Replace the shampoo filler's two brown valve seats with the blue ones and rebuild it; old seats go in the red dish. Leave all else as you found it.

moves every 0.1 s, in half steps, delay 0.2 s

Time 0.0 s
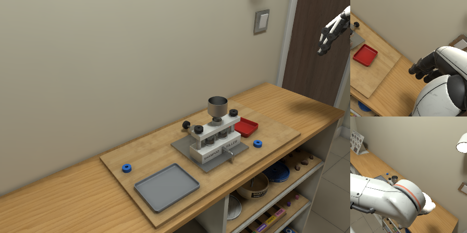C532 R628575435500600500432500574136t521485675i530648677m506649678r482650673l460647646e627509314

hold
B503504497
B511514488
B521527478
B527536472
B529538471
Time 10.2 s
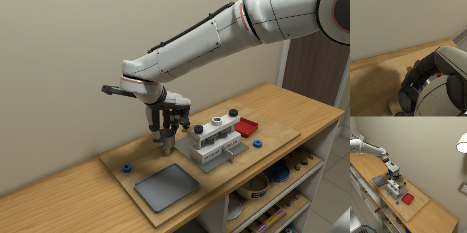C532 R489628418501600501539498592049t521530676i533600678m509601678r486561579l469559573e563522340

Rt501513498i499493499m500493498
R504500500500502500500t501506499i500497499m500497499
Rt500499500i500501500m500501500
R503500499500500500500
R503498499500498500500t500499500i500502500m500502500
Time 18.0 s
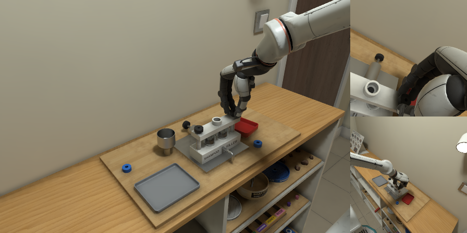C532 R544613428501600501451500587016t521546676i534583678m508584677r485561579l469559573e605509315

R503500499499466502500
R503498499499464502500
R503498499497458501500
R502500501497452501500
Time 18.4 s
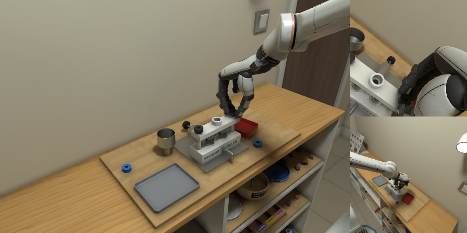C532 R544613428501600501427500568016t521547676i535583678m508584678r485561579l469559573e604509318

R502498501499450502500
R502498501499448502500
R502498501497440501500
R502498501497428501500
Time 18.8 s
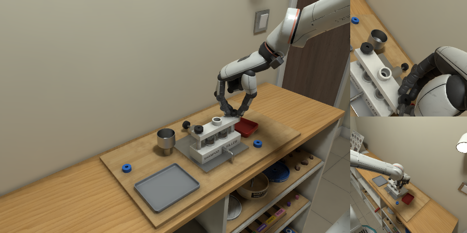C532 R544613428501600501406500535016t521546676i534583678m508584678r485561579l469559573e601509327

R502498501497416501500
R502498501497408501500
R500498500498402499500
R500498500496400498500t502517495i497490497
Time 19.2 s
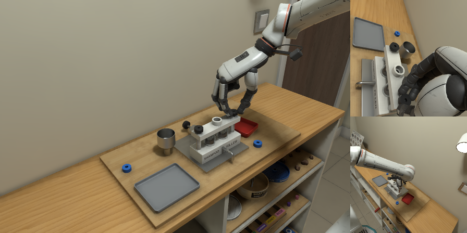C532 R544613428500600502405501470016t521546676i534583678m508584678r485561579l469559573e598513345

R500498500496406498500
R500498500496442498500
hold
R500498500496498498500
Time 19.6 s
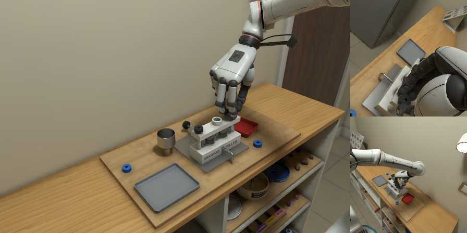C532 R544613428500600502434501425016t522546676i534583678m508584677r485561579l469559573e591520360

hold
hold
R501498498500502500500t500513496i499492497m500494498
Rt500504499i500497499m500498499
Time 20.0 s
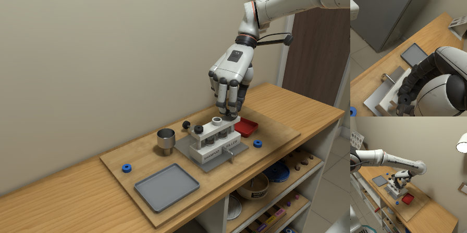C532 R544613428500600500435501424016t522546676i534583678m508584677r485561579l469559573e591521361

R503498499500504500500t500499500i500501500m500501500
R503498499500514500500t500499500i499502500m500501500
R501498498502550501500t500498500i499502500m500502500
R501498498502584501500t500498500i500502500m500502500
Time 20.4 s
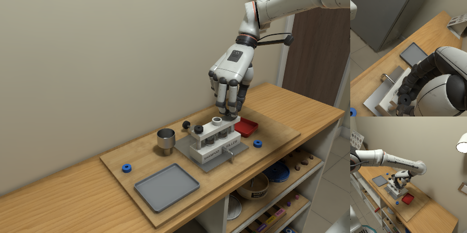C532 R544613428501600500427500432020t522544676i534586678m508586678r485561579l469559573e591520360

R502496496502600501500t500494500i500506500m500507500r500499502l500499502
R502496496502602501500t500494500i500509499m500507500l500500504
R502496496504596502500t500496500i500507499r500497508l501497507
R504496497505586503500t499500500i500503500r500498505l502496506
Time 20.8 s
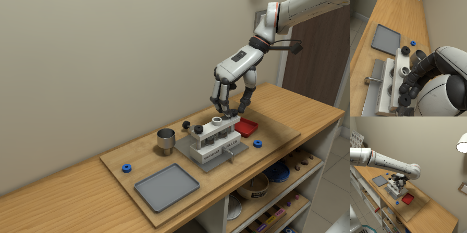C532 R544613428502600499400502500034t522538676i534593678m508592678r486560582l468559575e598512343

R501496498505576503500i500499500r501496506l501498506
R501496498504564502500r501498505l501499504
R501498498503552499500t500501500i500499500r500498504
R501500498503550499500r500500503l501500502
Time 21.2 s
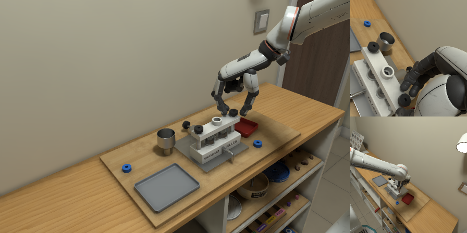C532 R545613428500600499414501552034t521539676i534594678m508593678r487556590l469555583e601509326

R499498497503546499500r500501502
R502498496503540499500r500501502l500500501
R501498498503536499500l500500501
R501498498503534499500r499501502
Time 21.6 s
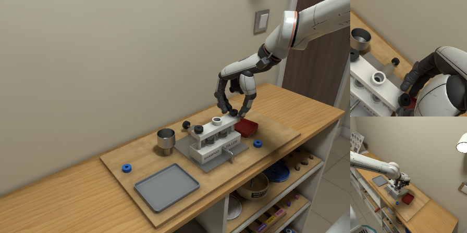C532 R545613428500600500436500577033t521539676i534594678m508593678r486556593l470555584e604508318

R501498498501534498500
R500498500501534498500
R500500500501534498500
R501500498501534498500
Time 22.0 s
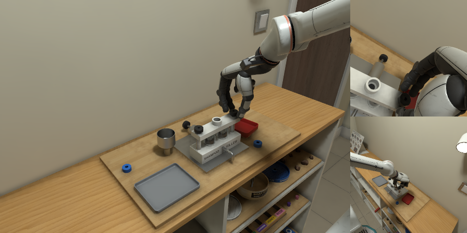C532 R545613428500600500456500590033t521539676i534594678m508593678r486557594l469556585e605509315

R501500498501534498500
R500498500501534498500
R500498500501536498500
R500500500501536498500
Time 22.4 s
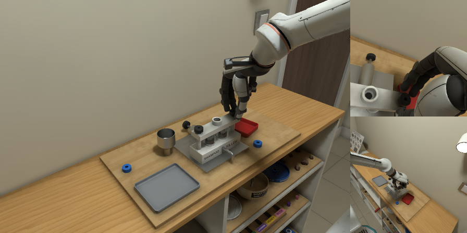C532 R544613428500600500481500598033t521539676i534594678m508593678r486557594l469556585e605509315

R500500500500546500500
R502500501500562500500
R502498501501574498500
R500500500499584497500
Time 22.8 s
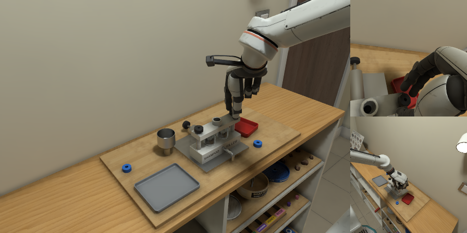C532 R545613428499600501525500597033t521539676i534594678m508593678r486557594l469556585e603509319

R500500500498592499500
R500502500498598499500m501500500
R499502497496602498500
R499504497496604498500
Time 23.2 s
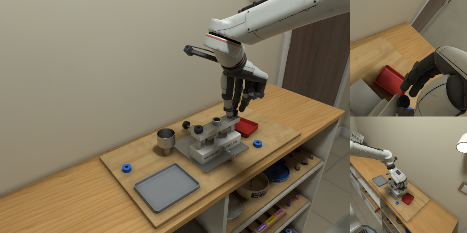C532 R545612429499600502577500564033t521539676i534594678m509593678r486557594l469556585e590511332

R501502498496604498500
R501502498496602500500
R499502497495602502500
R501504498496604503500
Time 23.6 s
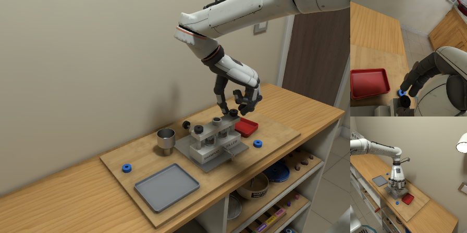C532 R544612429500600502598500482033t521539676i534594678m509593678r486557594l469556585e576519350

R501502498497606501500
R502500496496602503500
R501500498498602504500
R501500498498600504500
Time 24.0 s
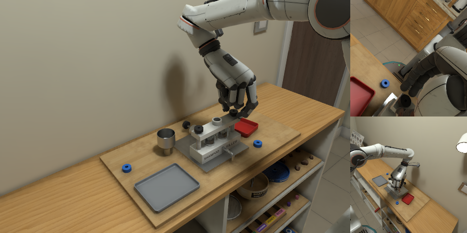C532 R544613428502600502564500423033t521539676i534594678m509593678r486557594l469556585e573528364

R501498498497594505500
R501498498499570506500
R501496498500532504500
hold
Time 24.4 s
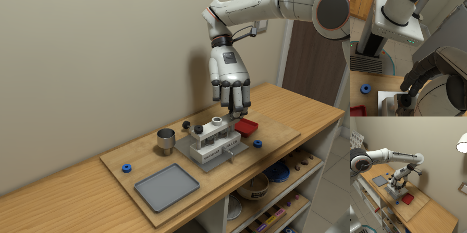C532 R545613428502600501502501400033t521539676i534594678m509593678r486557594l469556585e580529369

hold
R501498498499500502500
hold
hold
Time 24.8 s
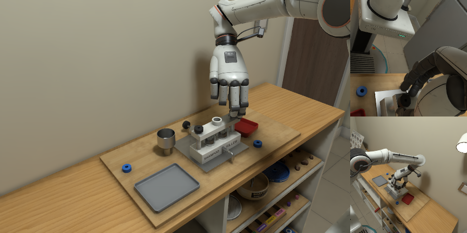C532 R544613428501600500498500400033t521539676i534594678m509593678r486557594l469556585e581528369

hold
hold
R502500496
hold
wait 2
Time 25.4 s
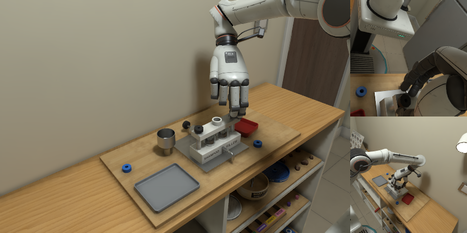C532 R544613428501600500498500400033t521539676i534594678m509593678r486557594l469556585e581528369

Rt500504500i500495500m500495500
R500498500502498501500
Rt500504500i500495500m500495500
R501498498500498500500t500504500i500495500m500495500
Ri500495500m500495500
R501498498500498500500t500499500i500495500m500495500
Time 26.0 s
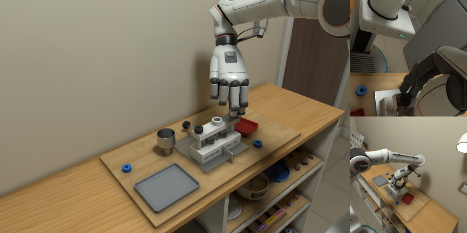C532 R544613428500600501500501400023t521543676i534588678m509587678r486557594l469556585e581528369

R501498498500496500500i500498500m499500500
R501498498500496500500t501508498i499497499m499497498r500500498l501500499
R503498499500494500500t501516496i499495498m499494497r500500496l501500496
R503498499500486500500r500500496
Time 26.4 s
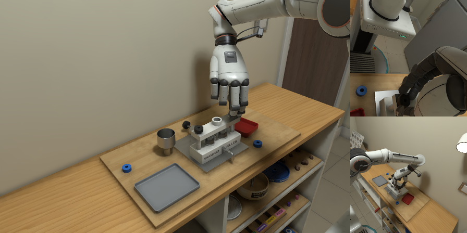C532 R544613428500600500502500400020t522543676i534584678m509585678r486557594l470556585e580528369

R501498498500456500500i499494498r500500496l501501496
R501500498500424500500r500500496l501501496
R501500498501406498500t501514496m500493497r500501496
R502500496501398498500t501516495i498493497r500501496l500501497
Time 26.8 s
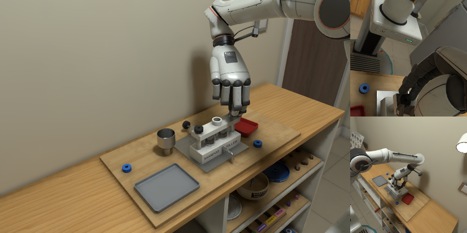C532 R544613428500600500526501403017t522546676i534584678m508584678r486557589l470556580e577529368

R502500496501398498500t501518495i498492497m500492497r500501496l500501497
R501498498501398498500r500501496l500501497
R501498498502398496500r500501496l500501497
R502498496502398496500l500501497
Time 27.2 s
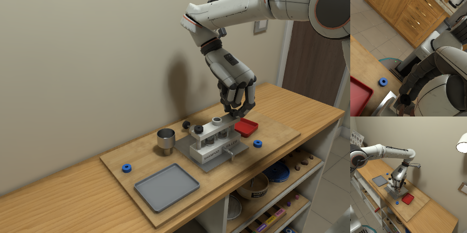C532 R544613428499600500590501457017t522546676i533584677m508584677r486558583l469558575e573524358

R504498497501396498500r499502498l500501498
R503500499501398498500
R504500497503396499500
R504500497502398501500t500518495r500502499
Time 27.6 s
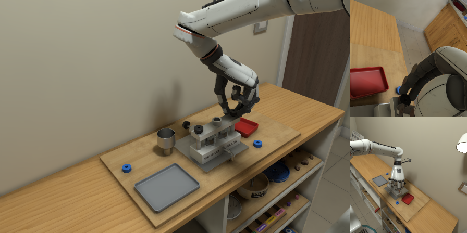C532 R544613428500600499594500534017t522546676i533584678m508584677r486560580l469559573e582515341

R504500497502400501500
R504500497502402501500
R504500497501412503500
R504500497501426503500
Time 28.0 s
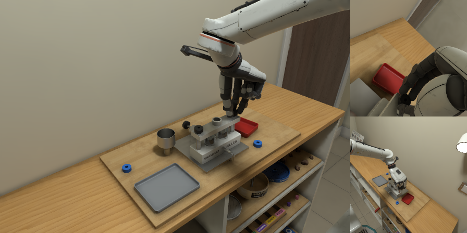C532 R544613428501600499543500590017t521546676i533584678m508584678r486561580l469559572e597509325

R504500497501434503500
R504500497503442504500
R503500499503456504500
R503500499501464503500
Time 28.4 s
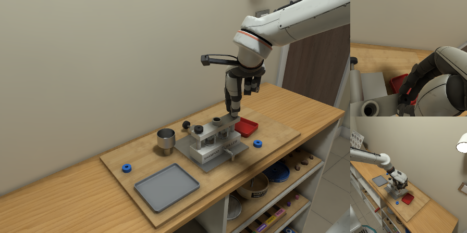C532 R544613428501600499497501600017t521547676i533585678m509584678r486561580l469559572e605509316

R503502499499466502500
R503502499499468502500
R503500499501468503500
R503500499501466503500
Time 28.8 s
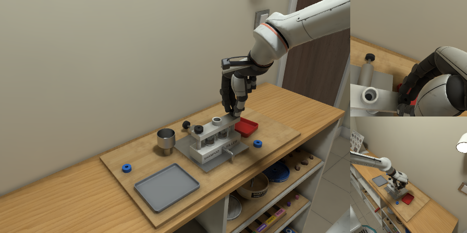C532 R544613428501600500469500595017t521547676i533585678m509585678r486561580l469559572e605509315

R503500499499466502500
R501500498499466502500
R501500498499468502500
R501500498498466504500
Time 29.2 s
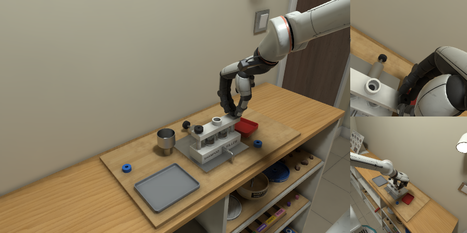C532 R544613428501600501445500584017t521547676i533585678m509585678r486561580l469559572e605509316

R500500500499466502500
R500500500499462502500
R500500500499452502500
R500500500499448502500
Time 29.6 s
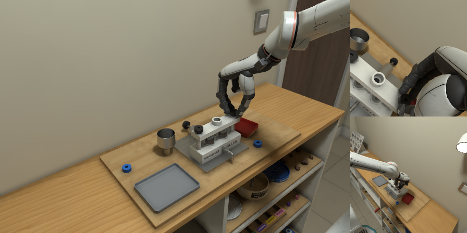C532 R544613428501600501423500563017t520547676i533584678m508585678r486561580l469559572e603509320

R500500500500446500500
R500500500498436499500
R500500500498422499500
R500500500497412501500
